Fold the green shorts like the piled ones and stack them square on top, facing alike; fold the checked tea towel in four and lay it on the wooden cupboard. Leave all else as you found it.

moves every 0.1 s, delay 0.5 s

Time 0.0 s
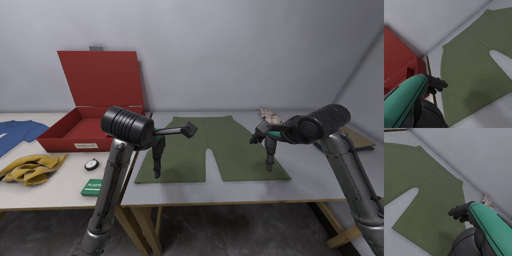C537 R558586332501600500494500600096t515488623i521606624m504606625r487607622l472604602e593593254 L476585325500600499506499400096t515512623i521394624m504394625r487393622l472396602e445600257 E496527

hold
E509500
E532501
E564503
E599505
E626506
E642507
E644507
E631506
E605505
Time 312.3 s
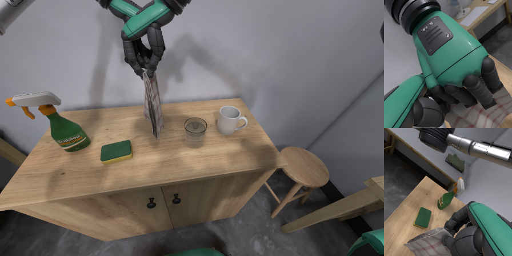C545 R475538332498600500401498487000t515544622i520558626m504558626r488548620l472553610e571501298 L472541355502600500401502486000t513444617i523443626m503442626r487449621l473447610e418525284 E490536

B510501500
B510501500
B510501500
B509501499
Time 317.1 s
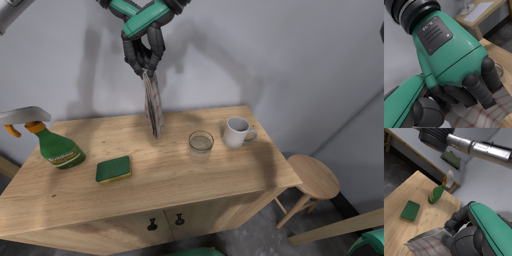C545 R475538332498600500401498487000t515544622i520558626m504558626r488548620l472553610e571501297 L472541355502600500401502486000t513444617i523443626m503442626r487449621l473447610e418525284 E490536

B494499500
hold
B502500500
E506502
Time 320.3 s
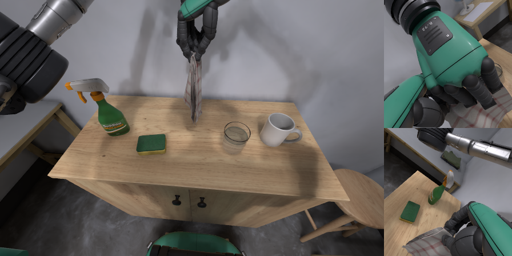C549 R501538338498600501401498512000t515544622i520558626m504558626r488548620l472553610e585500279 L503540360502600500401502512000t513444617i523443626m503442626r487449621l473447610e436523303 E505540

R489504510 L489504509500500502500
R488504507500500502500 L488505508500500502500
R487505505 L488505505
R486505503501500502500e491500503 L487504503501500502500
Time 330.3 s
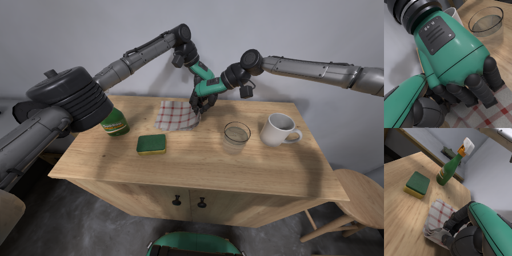C549 R506589345483598503402483512000t515545622i522557626m504559627r488549620l472553610e593532283 L508591368487599502402486512000t513444617i524443626m503442626r487449621l473447610e445542304 E505540

R504505498e502499499 L503504500500500501500
R504505498499501501500 L503504500
R504504498 L504503500
R504504498 L504503501
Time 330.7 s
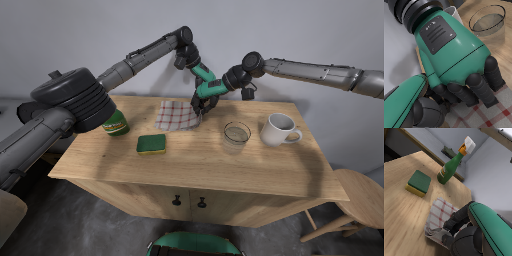C549 R507590345483598503402483512000t515545622i522557626m504559627r488549620l472553610e594533282 L510593368486599502402486512000t513444617i524443626m503442626r487449621l473447610e447542304 E505540

R503504498 L504503501
R504505498 L504503500500499500500
R504505498 L504503500
R504505498l500499500 L504503501
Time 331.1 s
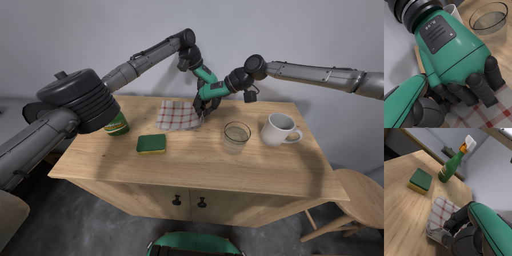C550 R509592345482598502402482513000t515545622i522557626m504559627r488549620l472553610e595533281 L511595367486599502402486512000t513444617i524443626m503442626r487449621l473447610e449542304 E505540

R504504498 L504503501
R504504498 L504502501
R504504497 L504502500
R504505497 L504503500500500501500
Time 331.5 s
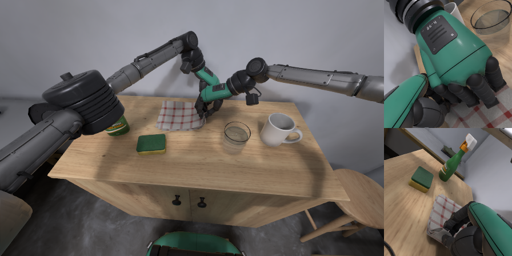C550 R510594345482598502402482513000t514545622i522557626m504559627r488549620l472553610e596534281 L513597367485599501402485511000t513444617i524443626m503442626r487449621l473447610e451543303 E505540

R504505498 L503503501
R504504498 L504503501
R504504498499500501500 L504502501
R504504498 L504503501
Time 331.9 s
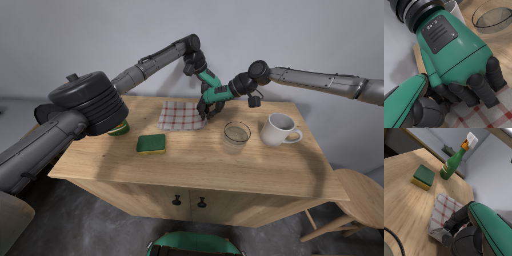C550 R512596344482598502403482513000t514545622i522557626m504559627r488549620l472552610e597535280 L515598367485599501402485511000t513444617i524443626m503442626r487449621l473447610e454543303 E505540

R504505498 L503503501
R504505498 L504503500
R504505498 L504502500
R504504498 L504502500
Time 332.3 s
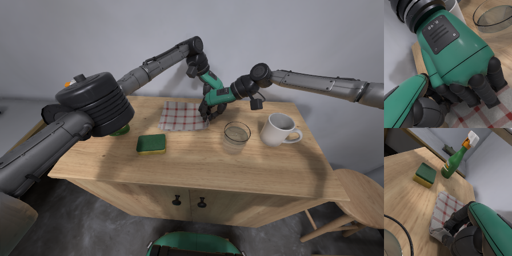C550 R514598344481598502403481513000t514545622i522557626m504559627r488549620l472552610e598536279 L517600367485599501402485511000t513444617i524443626m503442626r487449621l473447610e457543302 E505540

R504504497 L504503501500500501500
R505504497500500501500 L504503501
R505505498 L504502500
R505505498 L504502500
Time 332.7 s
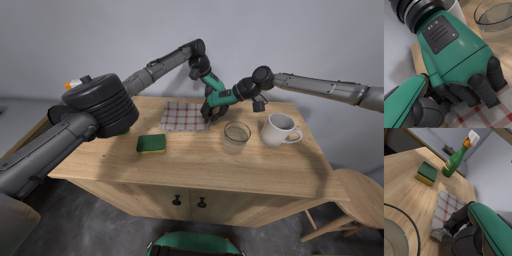C550 R516599344481598502403481513000t514545622i522557626m504559627r488549620l472552610e598538279 L519602367485599501402485511000t513444617i524443626m503442626r487449621l473447610e459544302 E505540

R504504498 L504503501
R504504498 L504502501
R503504498 L503501501
R502503498 L502501501
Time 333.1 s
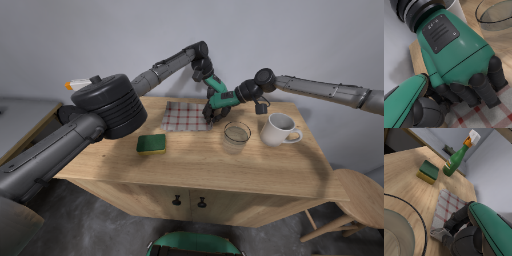C550 R518601344480598503403480512000t514545622i522557626m504559627r488549620l472552610e599539278 L520603366484599501402484512000t513444617i524443626m503442626r487449621l473447610e463543301 E505540

L501500500501500500500
R500501498
hold
hold
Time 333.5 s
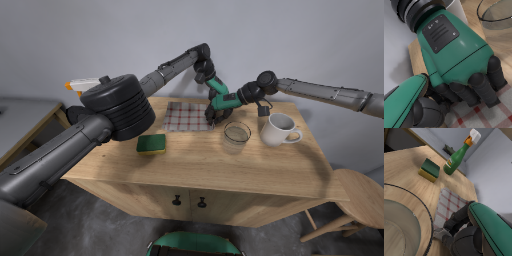C550 R519602344480598503403480512000t514545622i522557626m504559627r488549620l472552610e600540277 L522605366483599501402484512000t513444617i524443626m503442626r487449621l473447610e469543299 E505540

hold
hold
hold
hold
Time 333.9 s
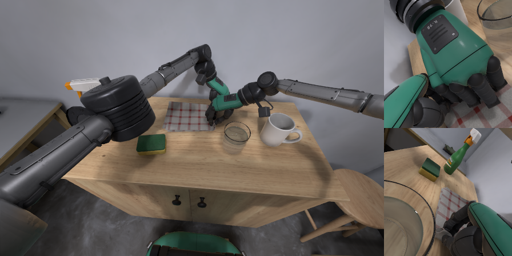C550 R520602344480598503403480512000t514545622i522557626m504559627r488549620l472552610e601540277 L523605366483599501402483512000t513444617i524443626m503442626r487449621l473447610e468543300 E505540

hold
R501501498t506531482i498478490m500487493r500499500l500501500e500497500 L500498501t506482489i496521490m502513494r500499500
R502500498t503515493i498488495m500492496r500503501l500504500 L501498501t504497499i497512495m502508496r500496500l500497500
R503500498t502494501i500501499m500501498r500510501l500508500 L503498500t502518506i498499499m501499499r500491500l499491500
R503501498t502491502i501501500m501499499r500508501l500506500 L503498499t502520507i498500500m501501499r500494500l500495500e512496497
R504500499t502485502i501506500m501505499r500512501l500508500 L503498499t502529507i498494500m501495499r500491500l499491500e511497497
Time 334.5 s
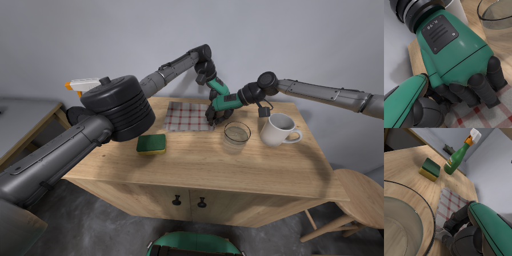C550 R520602344480598503403480512000t514545622i522557626m504559627r488549620l472552610e600540277 L523605366483599501402483512000t513444617i524443626m503442626r487449621l473447610e467543300 E505540

R504499500t501491502i500503500m500502500r500504500l500504500 L503499498t501514503i499498500m500498500r500498500l501497500e509498497
R504499499t500492501i500507500m500507500r500507500l500508500 Lt500509500i500494500m500494500r500494500l501493500
R503498500t500495500i500506500m500506500r500505500l500507500 L501499499t500505500i500494500m500494500r500494500l501493500
R502499500 Lt500504500
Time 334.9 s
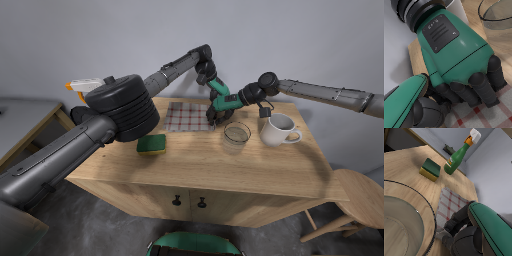C549 R520603343480598502403480512002t514541623i521558625m504559625r488556621l472558610e601540277 L523605366483599502402483511000t514450620i522441626m504441626r487443621l472441610e471542298 E505540

Rr500502500 Lt500502500
hold
hold
hold
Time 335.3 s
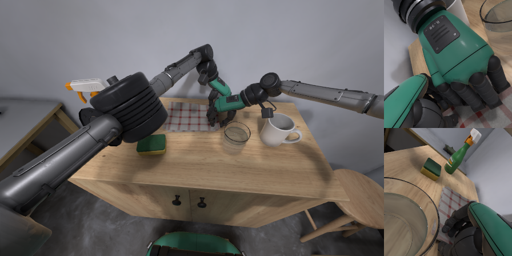C549 R522603343480598502403480513020t515529625i521564625m504564625r488564621l472566610e602539276 L524605366483599501402483512019t515471625i521437626m504437625r487437621l473434610e473541298 E505540

hold
hold
L499499500
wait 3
R502497499 L502497499
R504494498 L504495498e498500502
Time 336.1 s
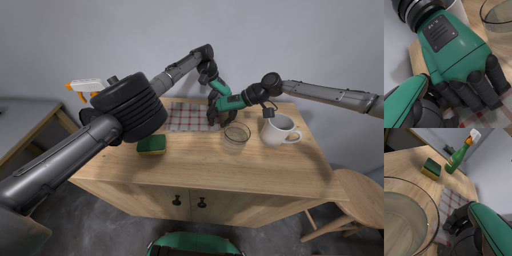C549 R522603343480598502403480513026t515526624i521567625m504567625r488568621l472569610e602539276 L524605366483599501402483512026t515474625i521433626m504433625r487432621l473430610e473541298 E505540

R506491498 L506491498e495501502
R506488498 L504489498e493501503
R504486498 L503486497e489501506
R502483498 L502484497e484500506
R501484497 L500483497e484498506
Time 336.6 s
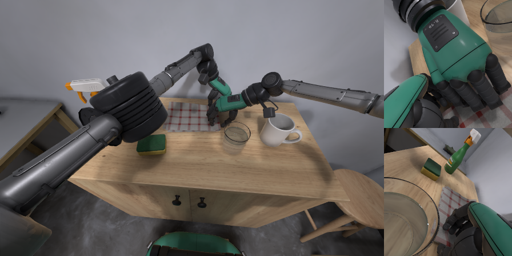C549 R523602343480598502403480513026t515526624i521567625m504567625r488568621l472569610e602539275 L525604366483599501402483512026t515474625i521433626m504433625r487432621l473430610e473541298 E505540

R501483496 L499483497e485495506
R502483497 L499483496e486493506
R503483497 L498484496e486493505
R504483497 L496483497e487492505
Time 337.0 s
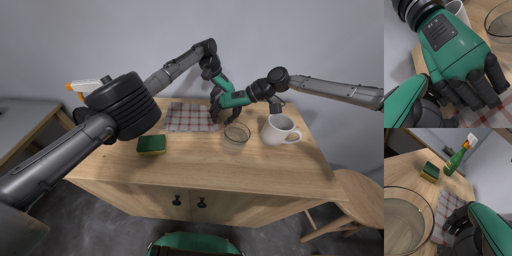C549 R525597342480598502403480512026t515526624i521567625m504567625r488568621l472569610e604537274 L526599365483599502402483511026t515474625i521433626m504433625r487432621l473430610e468542300 E505540

R504484496 L494484497
R504484497500500501500 L494485497
R504487497 L493487497
R504489498 L494489498500500501500
